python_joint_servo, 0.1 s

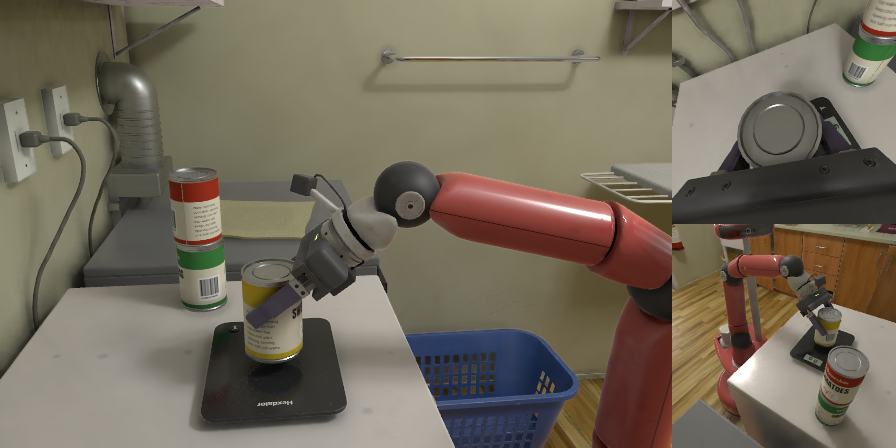R joints 22 -8 39 85 2 52 4, 526 181 958, 74 19 -64, 25 -97 0, 73. Torso joints 180. Camera 251 751 1284, 29 -90 -34, -95 -31 1
arm.servo_j([0.381, -0.145, 0.677, 1.478, 0.041, 0.903, 0.068])
arm.gripper.move(0.073)
torso.move(0.180)

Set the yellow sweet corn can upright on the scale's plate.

arm.servo_j([0.380, -0.165, 0.682, 1.534, 0.092, 0.857, 0.017])
arm.gripper.move(0.063)
